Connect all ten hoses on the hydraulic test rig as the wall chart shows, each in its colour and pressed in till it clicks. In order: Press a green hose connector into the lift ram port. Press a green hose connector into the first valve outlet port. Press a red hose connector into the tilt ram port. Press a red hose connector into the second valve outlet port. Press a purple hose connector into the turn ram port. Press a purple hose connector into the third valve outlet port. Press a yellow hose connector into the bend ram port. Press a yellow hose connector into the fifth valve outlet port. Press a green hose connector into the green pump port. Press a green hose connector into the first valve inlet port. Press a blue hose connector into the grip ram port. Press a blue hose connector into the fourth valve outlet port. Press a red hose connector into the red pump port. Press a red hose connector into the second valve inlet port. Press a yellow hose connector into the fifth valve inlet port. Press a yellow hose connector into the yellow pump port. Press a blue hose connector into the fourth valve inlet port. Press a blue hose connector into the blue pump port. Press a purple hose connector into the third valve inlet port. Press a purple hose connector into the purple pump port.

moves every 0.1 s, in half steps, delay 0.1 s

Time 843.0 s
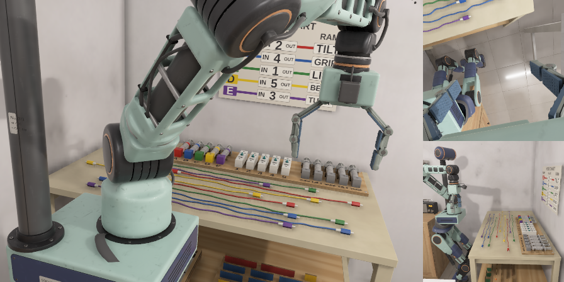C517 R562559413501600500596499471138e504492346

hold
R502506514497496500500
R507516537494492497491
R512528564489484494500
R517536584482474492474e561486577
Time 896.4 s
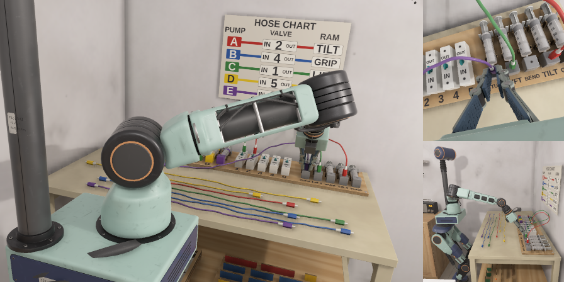C517 R588605532517581556596499471013e553528410

R500496500499500501500
R500496500500500500500
hold
hold
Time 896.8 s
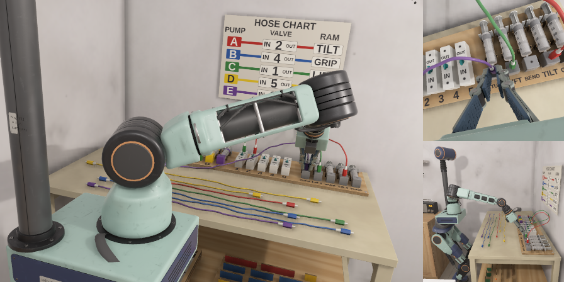C517 R588605533517581556596500471013e553528410

R500498500500500500515
hold
hold
hold
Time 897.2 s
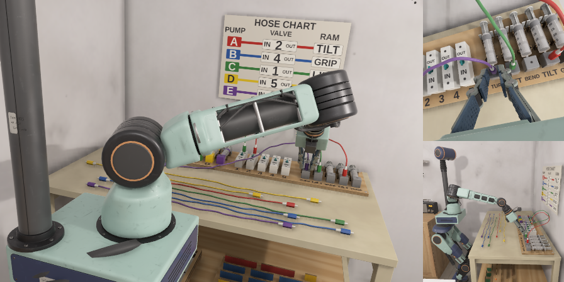C517 R588605533517581556596500471027e553528410

hold
R500502500
hold
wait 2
R495478486498504504500
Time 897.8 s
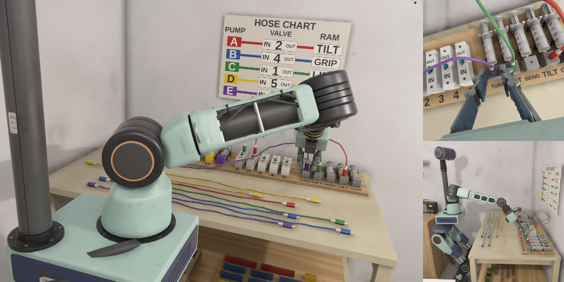C517 R588605533517581556596500471028e553528410

R487452474495508510500
R466426466488514516500
R445416469483520523505
R420420480480524529500
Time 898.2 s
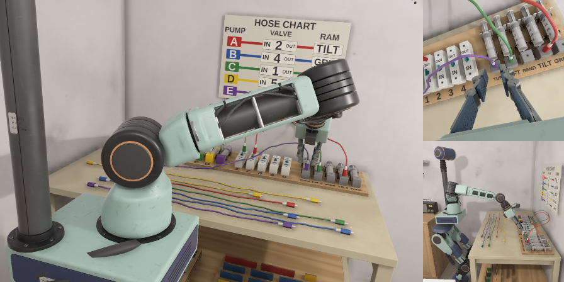C517 R584596528515584551594505465028e551521408

R401432492477526534507
R386450508475528536500
R377468519475528536503
R377486528475528536500
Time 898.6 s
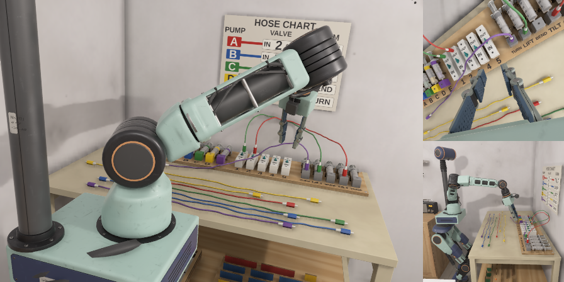C517 R564581525503593536582518446036e544509414

R376496533477528534503
R378500535478528533500
R375500535477528534503
R375500535478526536500
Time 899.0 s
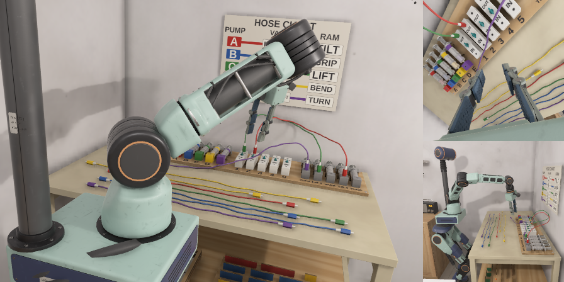C517 R537579531485597520562525426042e539508429

R375500535480526534500
R376500533478528533503
R381502535478528533505
R382512533478528533500
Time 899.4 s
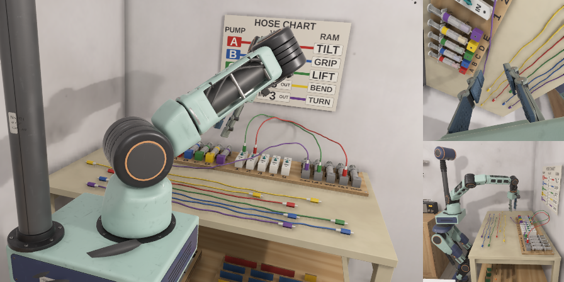C517 R510579539463593509538524411048e534512444

R386526532480528534500
R395552530478530536500
R409576525478530536500
R427582520480528534500
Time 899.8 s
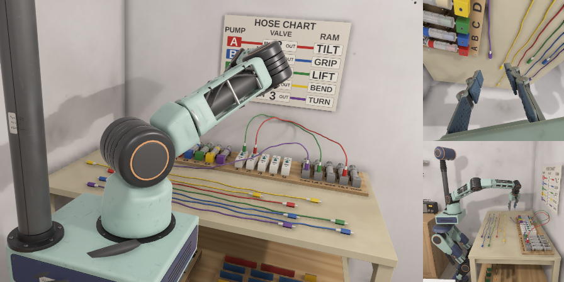C517 R485585545443582504513514402050e531521454

R444576515483524529500
R458564511489516518500
R468556507495508510500
R479546503500504506500
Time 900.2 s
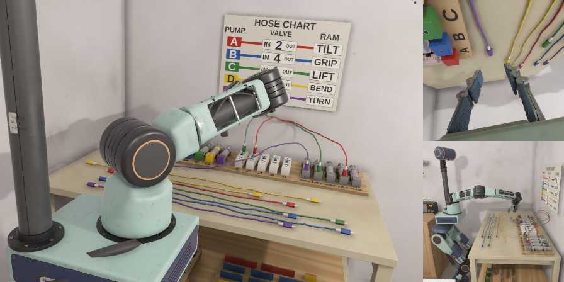C517 R471602549428569505494501400050e533535459

R487542501500504503500e498510504
R496524501e494498508
hold
R500500500500500500500
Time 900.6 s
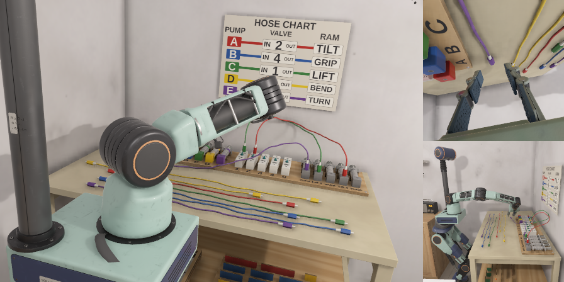C517 R468610549426567506492500400050e532538461

hold
R500500500500500500492
R500506500
R497514500500500503480
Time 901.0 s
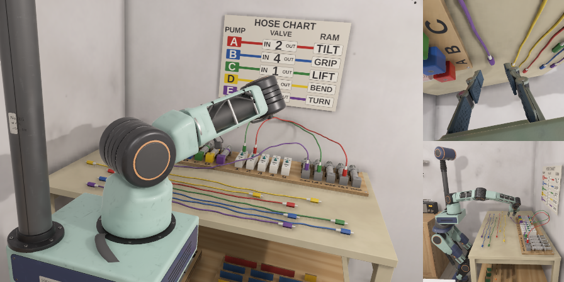C517 R468610549426567506492500400045e532538461

R494520500500502506500
R493522501503502506489
R494518500501500504500
R497514500500500503500e497506506
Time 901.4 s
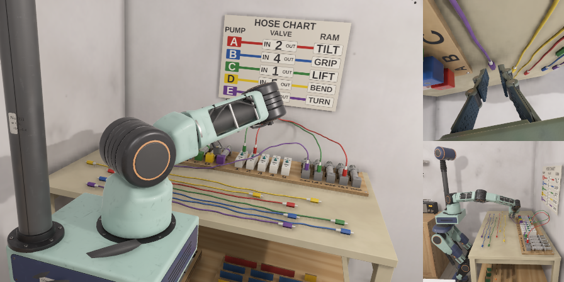C517 R467614549424564507491500400025e533542461

R499514501e494496505
R500514500e494496505
R500510500
hold
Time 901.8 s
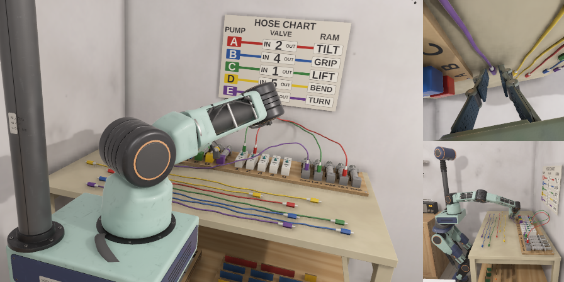C517 R466617549423563507491500400025e532543462

R500504500
R500504500500500500490
R500504500500500500490
R500504500500500500490
R501504501500500497481
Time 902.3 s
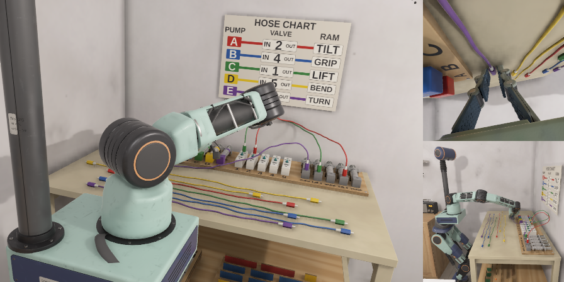C517 R466617549423563507491500400015e532543462

hold
hold
hold
hold
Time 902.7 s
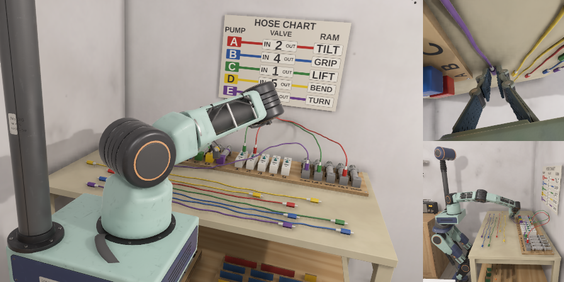C517 R466617549423564507491500400013e532542462

hold
hold
R506476500503496494500
R514448501506492489500
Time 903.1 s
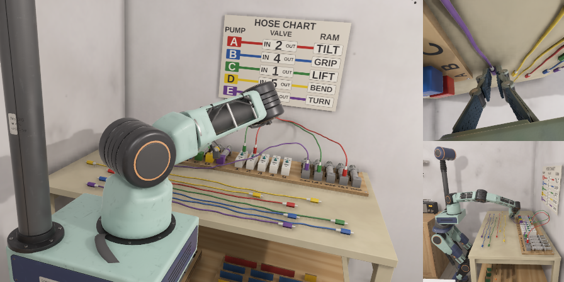C517 R467617549424564507492500400013e532542462

R528420501512484481500
R544408507517478474500
R556400514522472467500
R561400517523468463500
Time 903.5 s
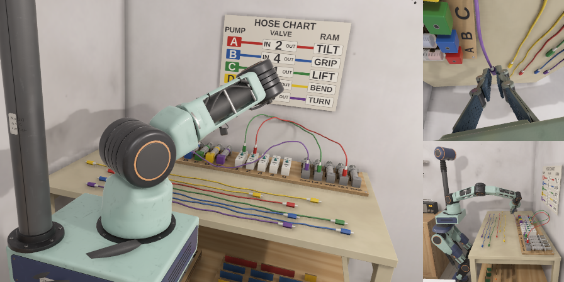C517 R474599550434575505505512401013e529530461

R567396518525466462500
R570396521526466460500
R571398519526466460500
R568402519523466460500
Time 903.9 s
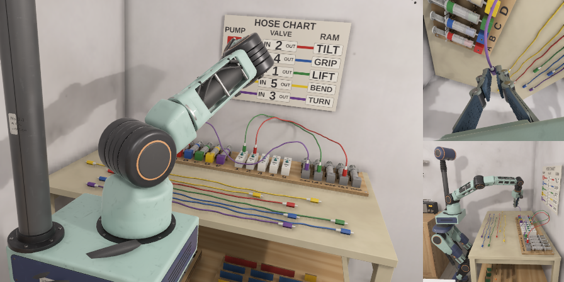C517 R489577555457590508535525410013e521516461

R571410519525468462500
R574420519526468460500
R580428517526468460500
R587436516525468462500
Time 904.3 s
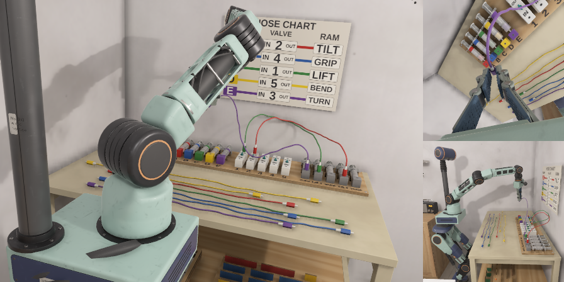C517 R505557559481596518563526427013e515506460

R601450517525468462500
R615464515526468460500e519472459
R620482513526468460500
R618502509526468460500
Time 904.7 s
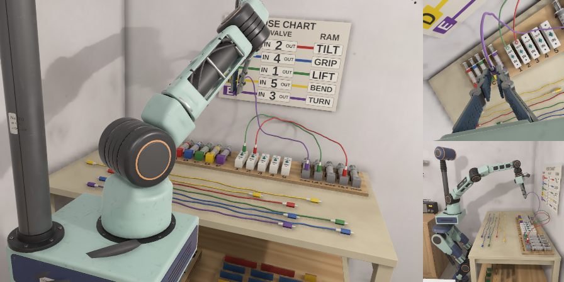C517 R528547562503594534585516450013e516501454

R607528508526470463500
R589550506526476469500
R566580502522486480500
R548606500516494491500
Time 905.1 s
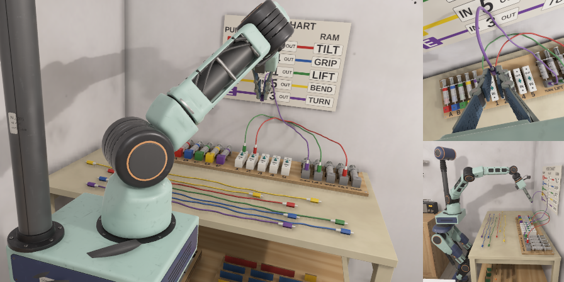C517 R549555564517583553595500470013e526499441

R531622496514500495500
R517624495514502498500
R509610495511500498500
R507592496507500499500e504512510
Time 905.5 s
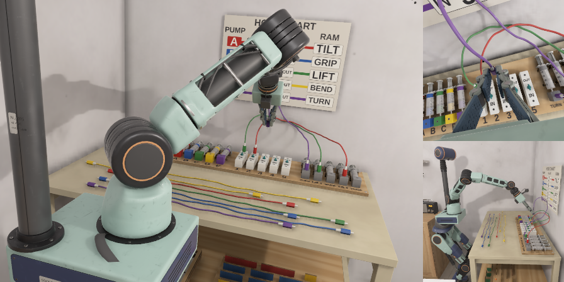C517 R556580564519576562596499471013e533503435

R503574497e502514514
R500562497e514526509
R501556499500500500500e521534505
R500546500e518530502
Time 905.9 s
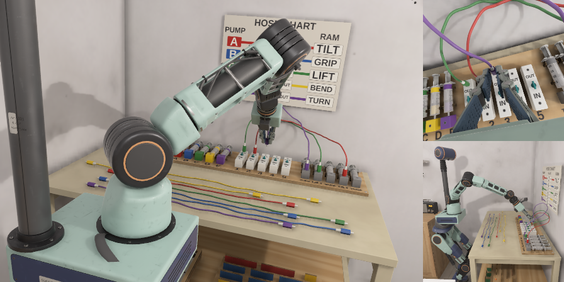C517 R556596563519575564596500471013e535508438

R499526499e511518501
Re504506499
R500500500
hold
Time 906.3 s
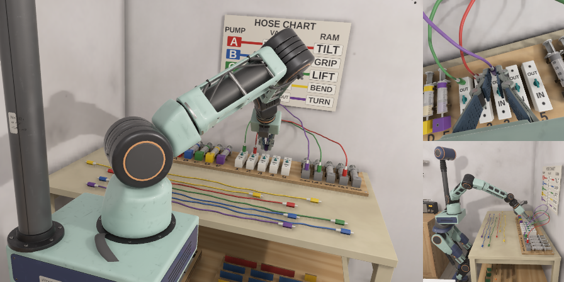C517 R556600563519574564596500471013e538512438

hold
hold
R500506500
R500512500
R500512500
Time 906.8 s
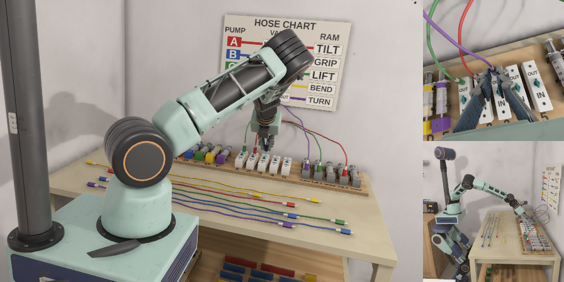C517 R556601563519574564596500471013e538512438

R500510500
R500512500
R500514500e507512499
R499518499e511518498
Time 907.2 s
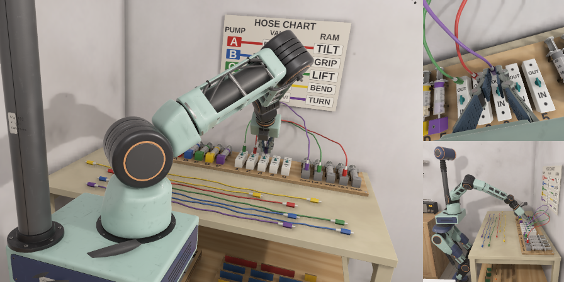C517 R556603563519574564596500471013e538513439

R499520499e511518498
R499526499e508516500
R499528499e506514503
R499526499
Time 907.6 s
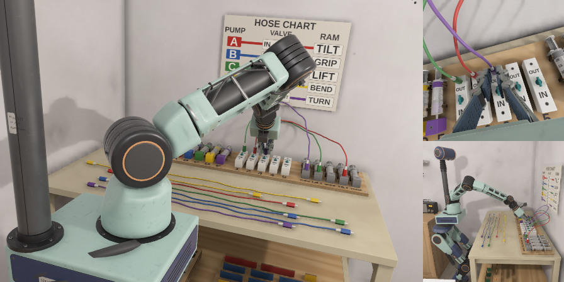C517 R556605563520573565596500471013e539515438

hold
hold
R500508500499500501500
R500500500500500500500
R500498500
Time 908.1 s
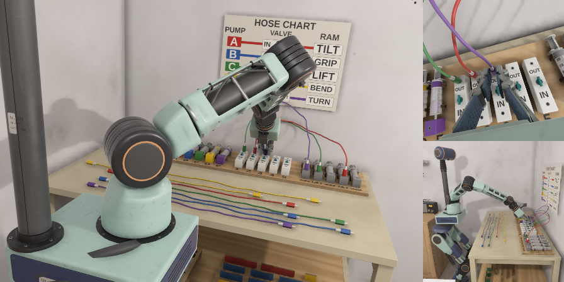C517 R556605563520573566596500471013e539516438

R500496500
hold
hold
R500498500500500500515
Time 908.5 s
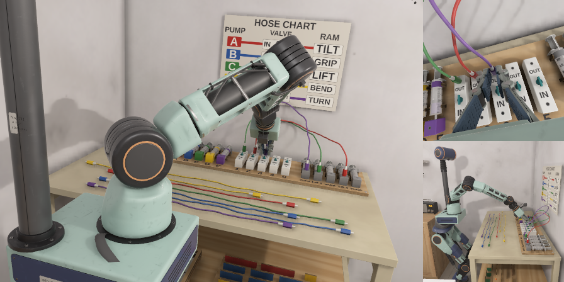C517 R556605563520573565596500471013e539515438

hold
R500500500
hold
hold
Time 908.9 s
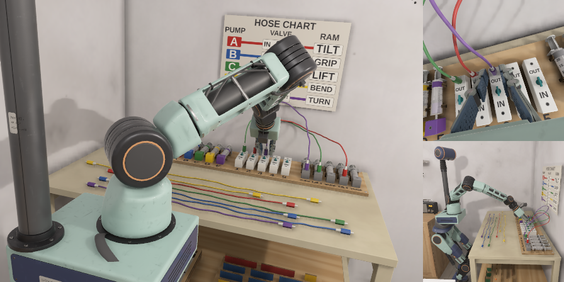C517 R556605563520573565596500471028e539515438

hold
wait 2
R496484487493494495500
R493464471483488491500
R491450451472482487500
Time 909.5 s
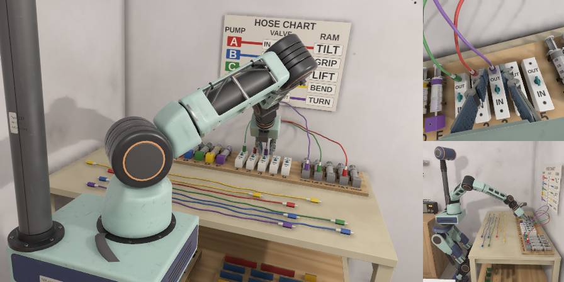C517 R556603562520575563597496474028e539515437

R492450437463476482505
R499462436460472479500
R504476442459470481507
R511486444459472481500
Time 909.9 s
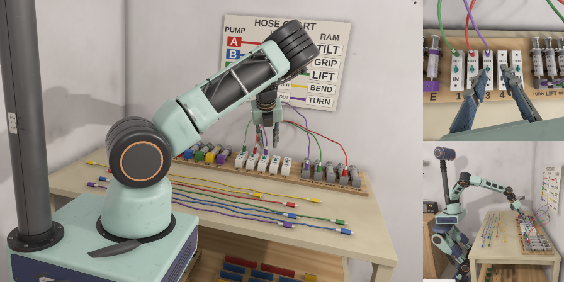C517 R556593549522586546597478495035e538508432

R514488441457472479503
R516490437457472479500
R520494439457472479504
R525496438457472479500
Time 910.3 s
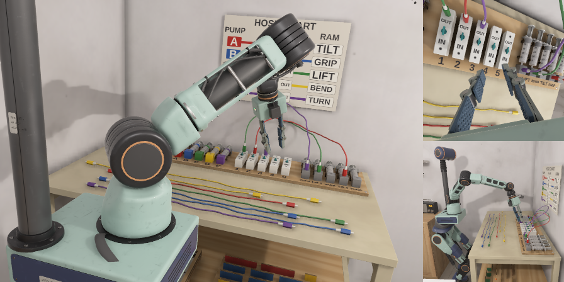C517 R559591536528593523591466525041e535505433

R523496439459472478503
R526498439459472478500
R527500441459474478503
R529506442459474478500
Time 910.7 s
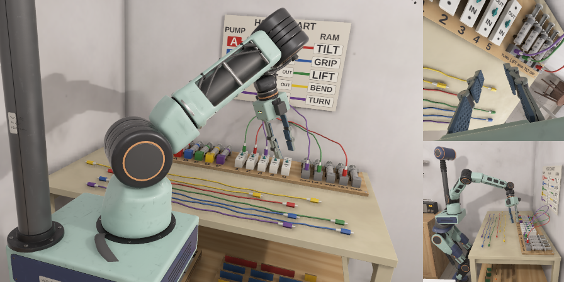C517 R565590522541591502576464554048e532503435

R527510443459472478500
R526516445457472479500
R525522448460474479500e505516512
R524528449459474478500e515528511
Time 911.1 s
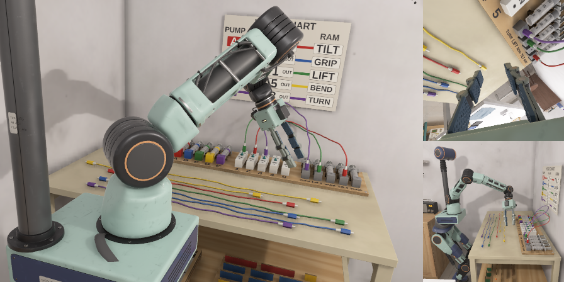C517 R571593510557581486557474578050e530502438

R522530453460474479500e519534512
R517530466464476481500e518534514
R517530471468478483500e521540511
R517534477477484489500e518536508
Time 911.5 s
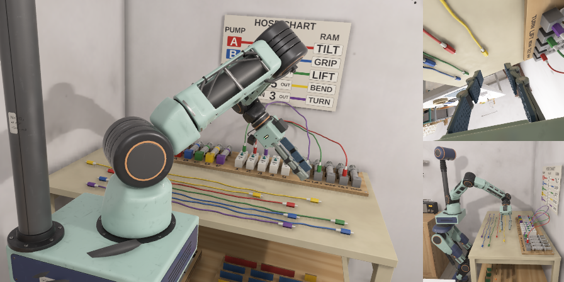C517 R575599501572566478537490592050e534509440

R517540480485490492500e512528508
R515542487489494494500
R512536495492494497500
R509520498496496498500
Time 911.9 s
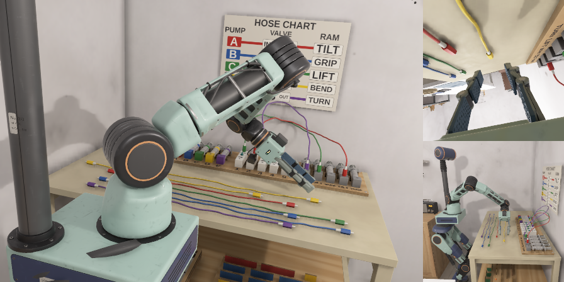C517 R579608498578558476530499595050e537516442

hold
R499500499
hold
R500502500500500500492
